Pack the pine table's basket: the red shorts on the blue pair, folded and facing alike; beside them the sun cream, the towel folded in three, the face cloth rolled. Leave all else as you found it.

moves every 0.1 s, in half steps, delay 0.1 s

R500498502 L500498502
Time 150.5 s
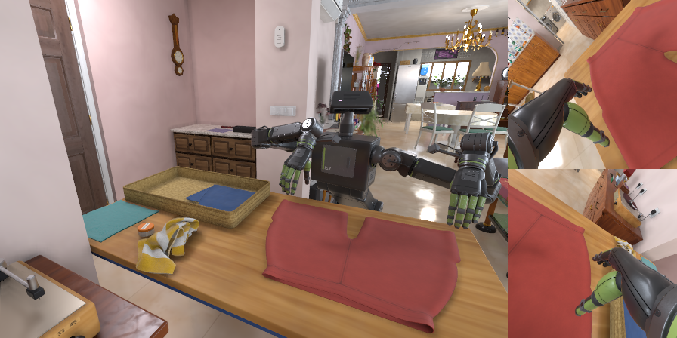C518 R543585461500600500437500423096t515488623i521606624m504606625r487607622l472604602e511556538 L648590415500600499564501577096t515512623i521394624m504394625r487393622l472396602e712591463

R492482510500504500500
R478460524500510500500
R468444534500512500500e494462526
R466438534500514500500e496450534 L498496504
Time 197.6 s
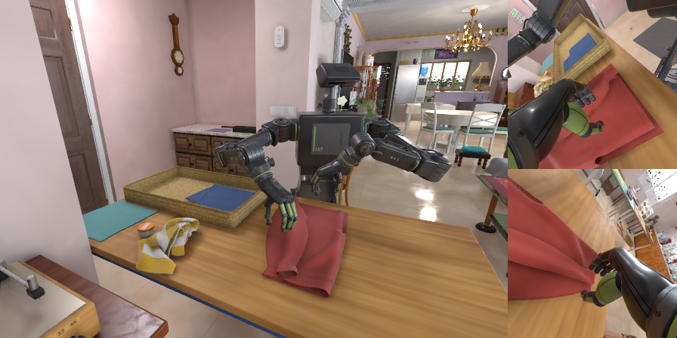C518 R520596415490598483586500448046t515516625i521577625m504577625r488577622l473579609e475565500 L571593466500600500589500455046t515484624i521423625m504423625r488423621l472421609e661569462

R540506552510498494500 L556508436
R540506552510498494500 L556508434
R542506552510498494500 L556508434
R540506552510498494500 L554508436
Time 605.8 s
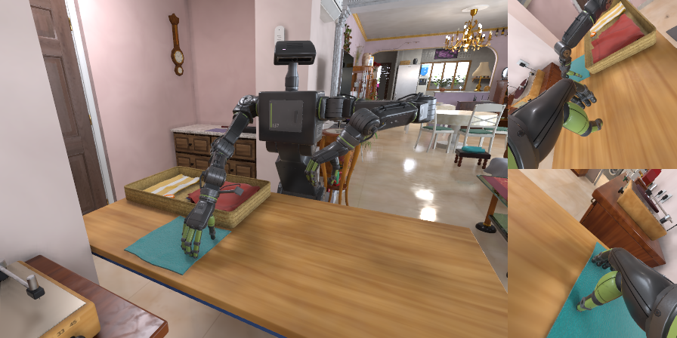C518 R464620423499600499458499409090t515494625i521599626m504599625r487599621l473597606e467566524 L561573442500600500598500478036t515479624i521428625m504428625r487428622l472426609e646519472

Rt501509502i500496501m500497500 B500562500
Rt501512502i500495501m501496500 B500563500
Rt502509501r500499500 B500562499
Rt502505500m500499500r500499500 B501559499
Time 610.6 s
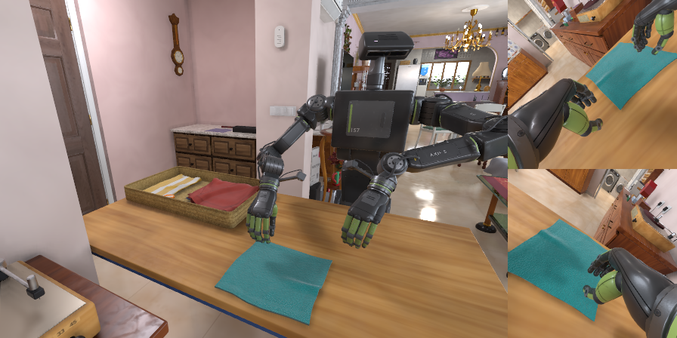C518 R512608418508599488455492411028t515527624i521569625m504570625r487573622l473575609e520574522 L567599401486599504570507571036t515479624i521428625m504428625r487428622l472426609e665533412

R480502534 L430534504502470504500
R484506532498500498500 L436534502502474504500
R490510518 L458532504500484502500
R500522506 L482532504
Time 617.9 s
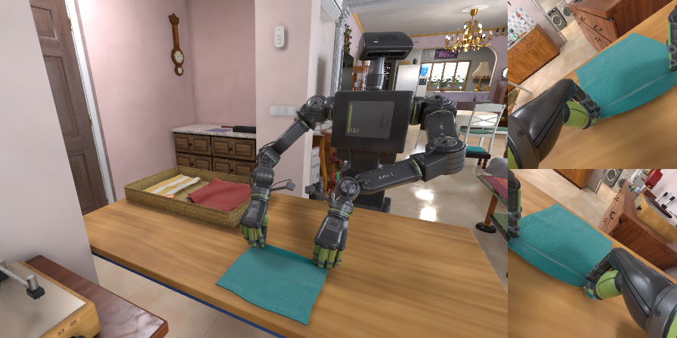C518 R507618422511599490455496411002t515533625i520549625m504550625r487547622l473549610e519575525 L546617400486599503549505587000t516465625i521451625m504450625r487453622l472451610e639548423

R512454504 L514456508
R518446504500500502500t501520494m500495498 L518444506
R520442506 L520442506e520466482
R520442506i499492497 L520444506e516466484
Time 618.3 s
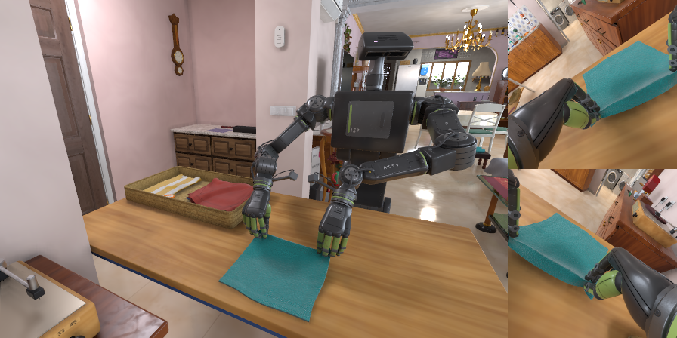C518 R509609423510599490456495410002t516533625i521549625m504550626r487547622l473549610e517573526 L549608401486599502548505588000t516465625i522451625m504450625r487453622l472451610e643544420

R520444506 L520444506e518468486
R520444506t501520494 L518444506
R520444506 L518444504
R524444504 L524444504
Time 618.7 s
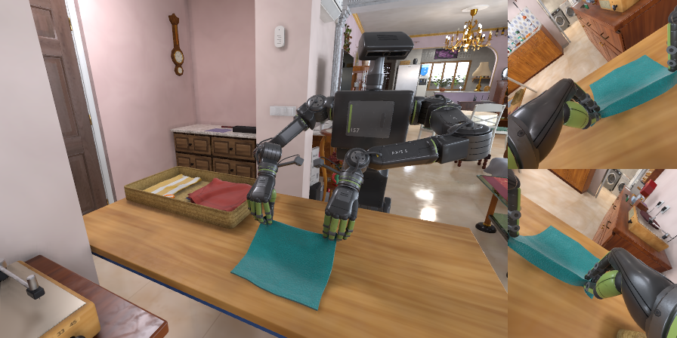C518 R513597424510599490456495410002t516533625i522550625m504550626r487547622l473549610e515571525 L553596403486599502548505588000t516465625i522451625m504450625r487453622l472451610e647537417

R536444504m501494497 L536444504
R546446502 L544444502
R550446502 L548446504e540466488
R550448502 L548446502e544464488
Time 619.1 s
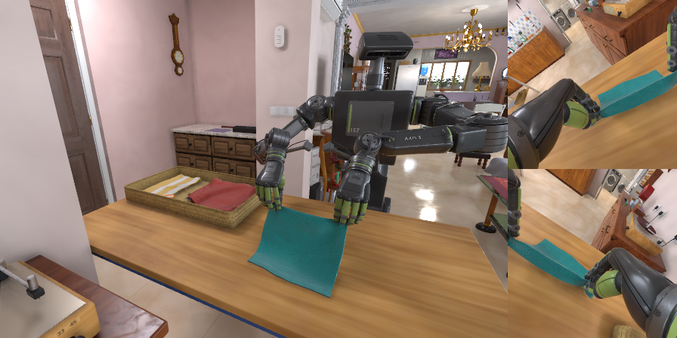C518 R521585424510599490456495410002t516534625i522550626m504550626r487547622l473549610e515568522 L561584403486599502548505588000t516465625i522451625m504450625r487453622l472451610e655531414

R548446502e500488468 L548448502e544468492
R548450504 L550450504
R546440502 L546440502
R550454504 L548454504
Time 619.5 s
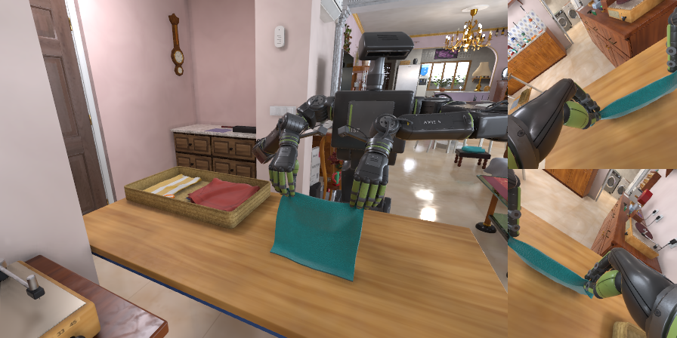C518 R531574425510599490456495411002t516534625i522550626m504550626r487547622l473549610e515565516 L571573403486599502548505588000t516465625i522451625m504450625r487453622l472451610e665523412

R550462504 L548462504
R550472506 L550472506
R552476506 L552476506
R552474506 L552474506
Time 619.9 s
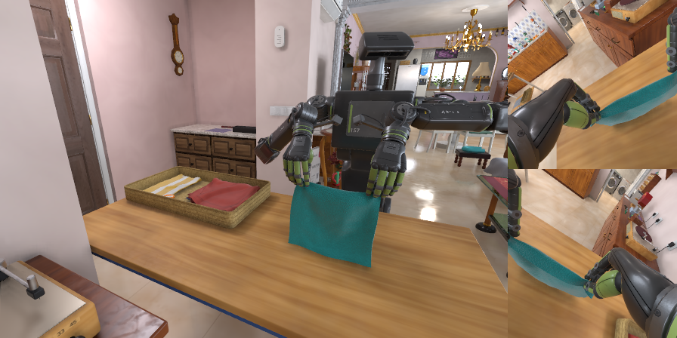C518 R541567425510599490456495410002t516534625i522550626m504550626r487547622l473549610e517564509 L581566404486599502548505588000t516465625i522451625m504450625r487453622l472451610e675520411

R550476506 L550474506e544484506
R542480506 L542478506e540486506
R522488504 L522488504e518492504
hold
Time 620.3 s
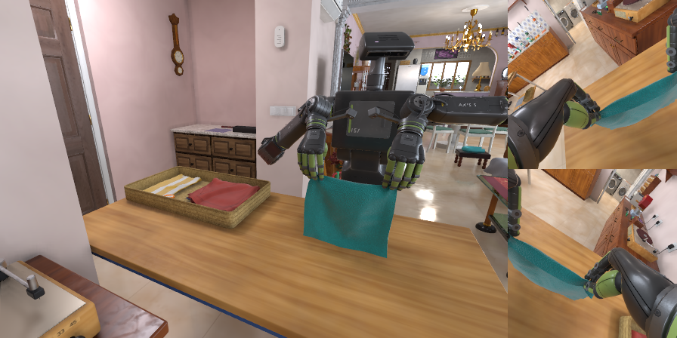C518 R551562426510599490456495410002t516534625i522550626m504550626r487547622l473549610e520563502 L591561405486599502548505588000t516465625i522451625m504450625r487453622l472451610e685517412

R500498502
hold
hold
hold
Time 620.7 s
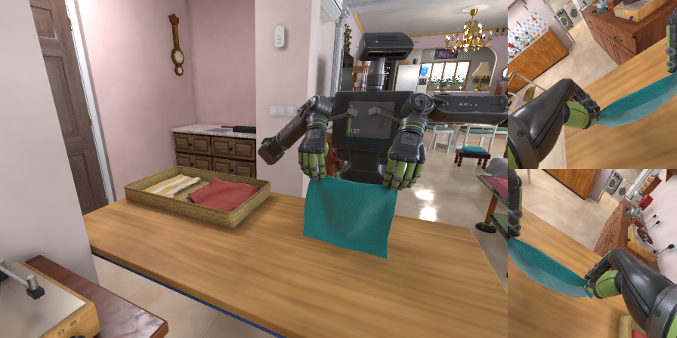C518 R551562426510599490456495410002t516534625i522550626m504550626r487547622l473549610e521563501 L591561405486599502548505588000t516465625i522451625m504450625r487453622l472451610e686517413

R500498506
R498500506
hold
hold
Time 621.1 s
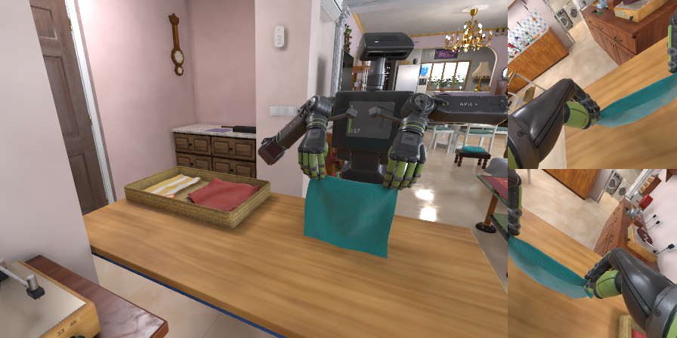C518 R551562426510599490456495410002t516534625i522550626m504550626r487547622l473549610e520563502 L591561405486599502548505588000t516465625i522451625m504450625r487453622l472451610e686517413

hold
hold
hold
hold
